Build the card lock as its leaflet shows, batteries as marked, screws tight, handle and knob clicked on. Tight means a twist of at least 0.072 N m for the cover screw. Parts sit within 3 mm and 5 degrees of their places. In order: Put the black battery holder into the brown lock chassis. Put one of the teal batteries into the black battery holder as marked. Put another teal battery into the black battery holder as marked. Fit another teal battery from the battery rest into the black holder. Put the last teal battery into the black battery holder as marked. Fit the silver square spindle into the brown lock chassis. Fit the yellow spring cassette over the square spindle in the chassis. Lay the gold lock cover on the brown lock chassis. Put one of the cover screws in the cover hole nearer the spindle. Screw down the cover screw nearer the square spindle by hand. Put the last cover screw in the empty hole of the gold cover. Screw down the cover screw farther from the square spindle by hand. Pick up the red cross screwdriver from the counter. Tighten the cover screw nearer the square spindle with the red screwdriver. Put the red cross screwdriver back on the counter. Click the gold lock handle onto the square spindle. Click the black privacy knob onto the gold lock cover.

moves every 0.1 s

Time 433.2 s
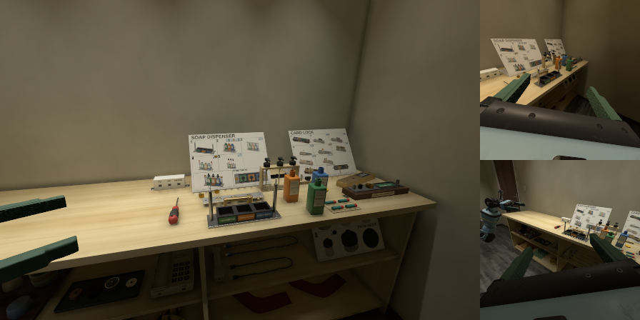C517 R588536273426507567563470572110e634598197 L438542310568506573572514432110e385608241 E503517

hold
R500496500
R500490500
R500482500
R500474500
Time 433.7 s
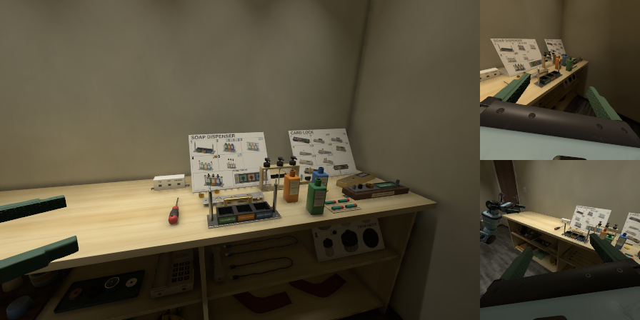C517 R588530273426507567563470572110e637595198 L438542310568506573572514432110e385608241 E503517

R500478500
R500490500
hold
hold
R500500500 L500499500
R500496499e499498501 L500496500e495493496
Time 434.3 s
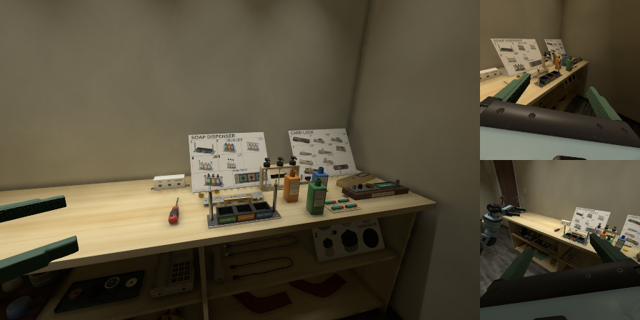C517 R588526273426507567563470572110e640589200 L438542310568506573572514432110e385608241 E503517

R500490499e499493503 L500490499e491485492
R500484499e499487504 L500483499e491479491
R500479500e500482504 L500479499e492474493
R500475500e501477504 L500475500501500500500e490470494
R499474500501500500500e502476503 L500474500e491470496
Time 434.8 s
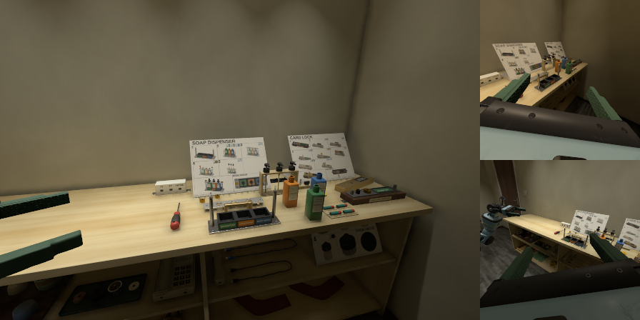C517 R588525275426507567563470572110e640590205 L439541312568506573572514432110e380604240 E503517

R500475500e502477503 L500475500e493472498
R500481500e500481502 L500480500e496477497
R500482500e500482501 L500481500e497478496
R500480500e500480502 L499480500e497477497
R500480500e500481502 L499481500e498478497
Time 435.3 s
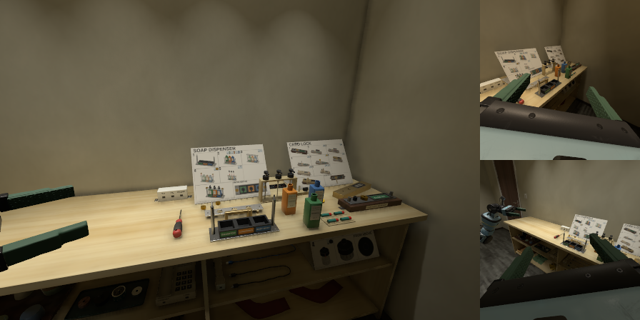C517 R588524278426506567563470572110e641589209 L439540315568506573572514432110e377602241 E503517

R500481500e500481501 L500480500e498478497
R500481500e499481501 L500480500e497478497
R500480500e500480502 L500480500e497477496
R500479500e500480502 L500480500e497476496
R500480500e499481501 L500481500e498477495
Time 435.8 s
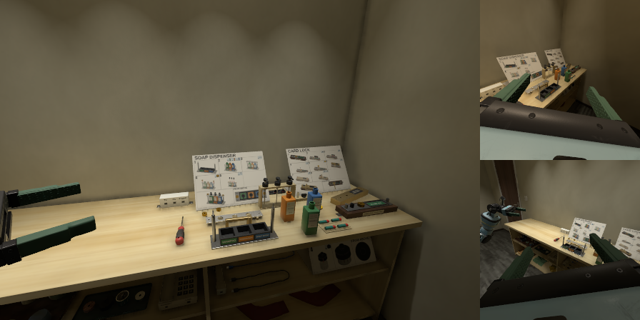C517 R588524281426506567563470572110e641590213 L439540318568506573572514432110e376600243 E503517

R500481500e498481501 L500481500e498477494
R500483500e497483500 L500483500e498477493
R500488501499500500500e495487500 L500488501e499481490
R500496502e496494500 L500496501499500500500e499488492
Re499499501 L500501501e498495496
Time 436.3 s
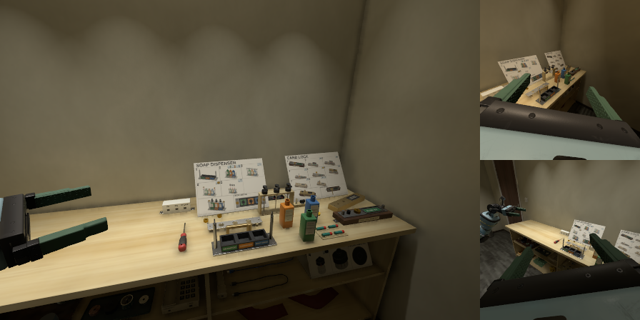C517 R588528286426507567563470572110e639594218 L439544323568506573572514432110e375601243 E503517

hold
hold
hold
hold
hold
B502498502
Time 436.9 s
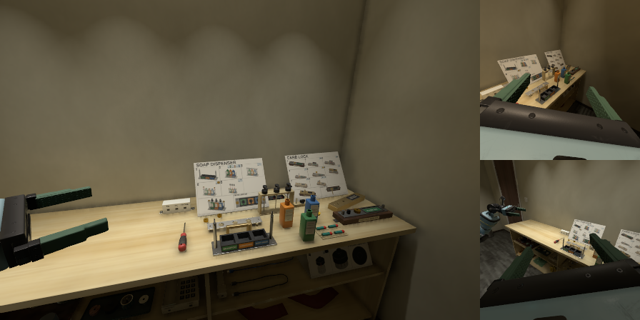C517 R588528286426507567563470572110e639594218 L439544323568506573572514432110e375601243 E503517

B505495505
L501500501 B508492508
B510489510
B513486512
B515484514
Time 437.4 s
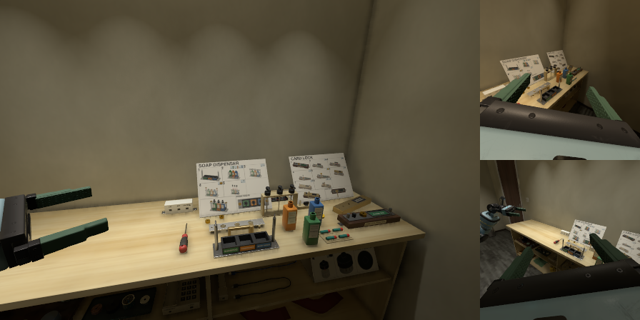C517 R588528286426507567563470572110e640594218 L439544323568506573572514432110e375601243 E503517

B517482516
B520480518
B522478521
B524476523
B526474525
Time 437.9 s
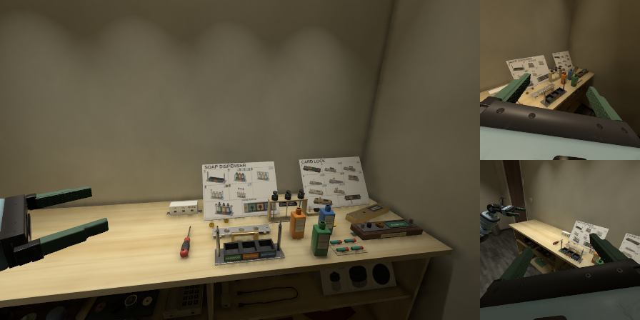C517 R588528286426507567563470572110e639594218 L439544323568506573572514432110e375601243 E503517

B528472526
B529470528
B531469529
B533467531
B534466532
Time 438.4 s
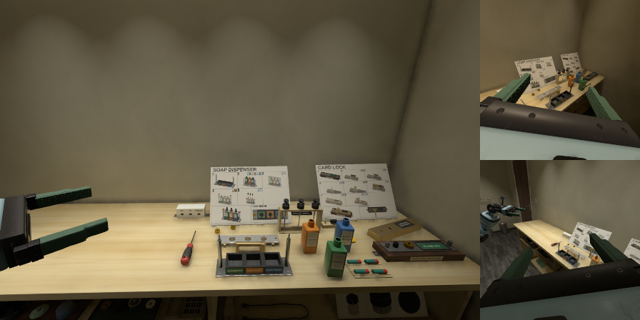C517 R588528286426507567563470572110e639594218 L439544323568506573572514432110e375601243 E503517

B535465533
B536464534
B536463534
B537463535
R500500500 B538463536
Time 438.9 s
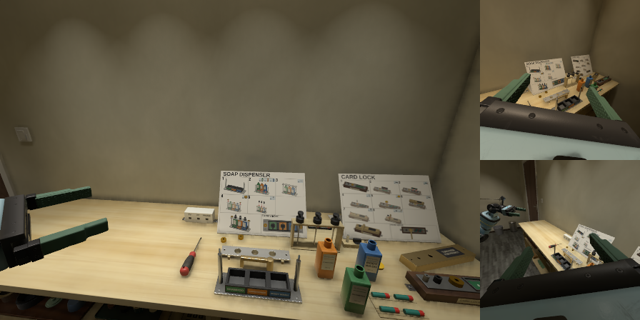C517 R588528286426507567563470572110e639594218 L439544323568506573572514432110e375601243 E503517

B538463536
B538462535
B538462535
B537463535
B537464535
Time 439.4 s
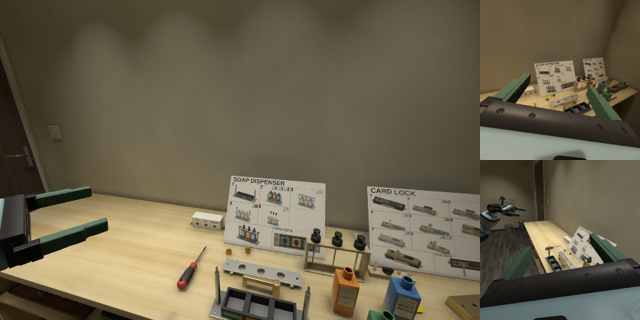C517 R588528286426507567563470572110e639594218 L439544323568506573572514432110e374601242 E503517

B536464534
B535464533
B534465532
B533467532
B532469530
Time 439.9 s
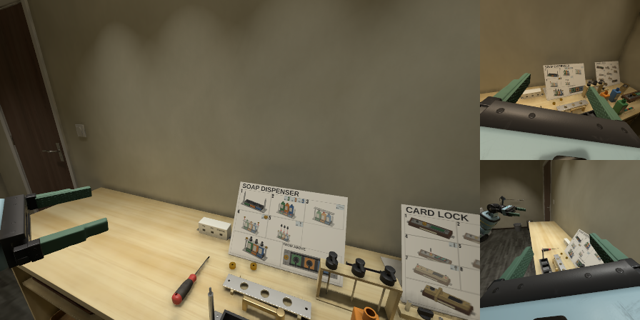C517 R588528286426507567563470572110e639594218 L439544323568506573572514432110e374601243 E503517

B531470528
B529471527
B526473525
B524475523
B522477521
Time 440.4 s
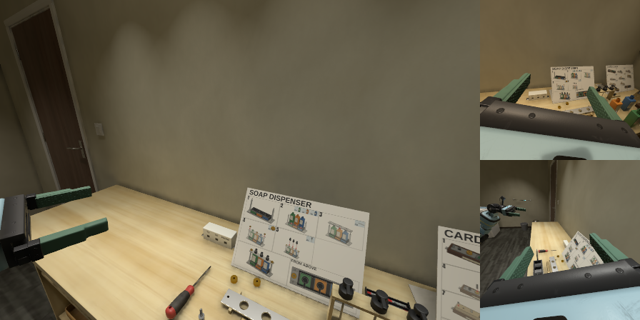C517 R588528286426507567563470572110e639594218 L439544323568506573572514432110e374601243 E503517

B520479520
B518481518
B516484515
B514486513
B511489510
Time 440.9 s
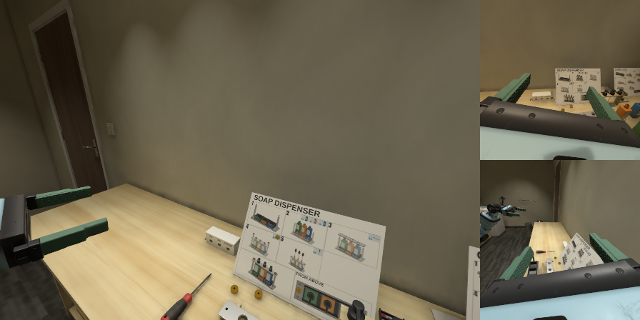C517 R588528286426507567563470572110e639594217 L439544323568506573572514432110e374601242 E503517

B508491508
B505494506
B503497503
hold
hold
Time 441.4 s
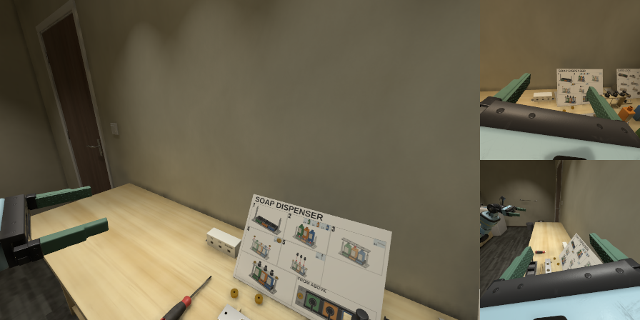C517 R588528286426507567563470572110e639594218 L439544323568506573572514432110e374601243 E503517

hold
hold
hold
hold
hold
E495503
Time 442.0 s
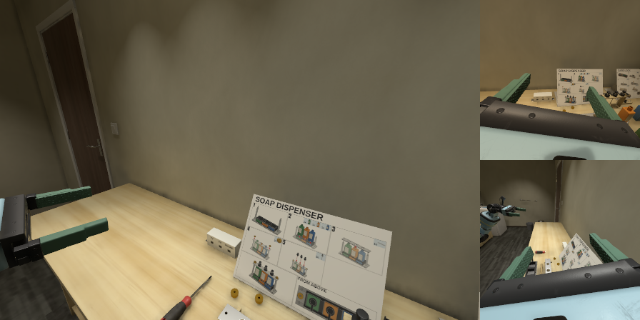C517 R588528286426507567563470572110e639594218 L439544323568506573572514432110e375601243 E503517

E477513
E447529
E413547
E384562
E365572
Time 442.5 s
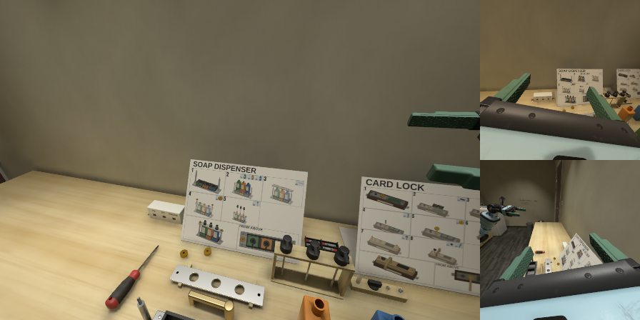C527 R565524311409507540537470588110e635590262 L412540298542506591590514458110e376596201 E484527

E359576
E365573
E385562
E415546
hold
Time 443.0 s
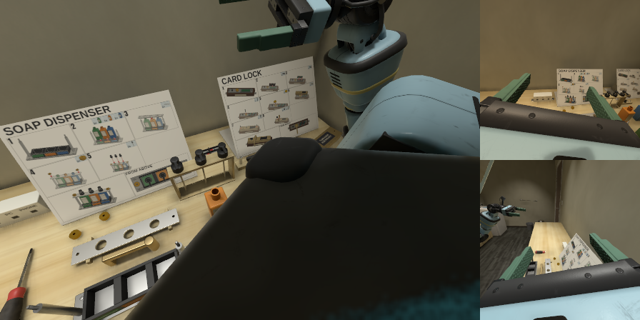C549 R494515334405507471470470591110e579581343 L387531224472506596595514527110e423588128 E443549

hold
hold
hold
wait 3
R497505504498502497460
R493513509495504492460
